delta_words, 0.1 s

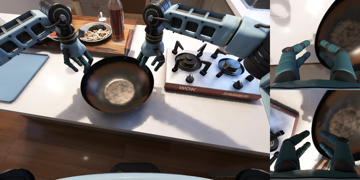R 67 391 397, 0 100 0, -96 0 -27, 26, tips 18 -21 131, 19 21 131, -19 21 131, -19 -21 131. L -232 391 394, 0 100 0, 97 0 -24, 25, tips 19 21 131, 19 -21 131, -19 -21 131, -19 21 131. Base. Head 0 55. Camera 523, 0 82 57, 100 0 0

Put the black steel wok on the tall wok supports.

R right 5 down 24 near 2 close 1t500500499i500500500m500500500r500500500 L right 5 down 23 near 3 tipaway 0 close 1t500500500i500500500m500500500r500501500 B500500500
